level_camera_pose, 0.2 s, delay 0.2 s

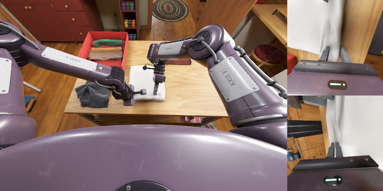R 73 570 316, -14 68 -72, 0 73 69, 4. L -65 582 286, 14 94 31, 0 31 -95, 37. Base. Head 0 63. Camera 603, 0 89 46, 100 0 0
R518642329486568428500573569004 L484645321514594531500531405037 B500500500 E500500

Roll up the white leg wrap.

R518642329486568428500573569006 L484646321514594531500531405028
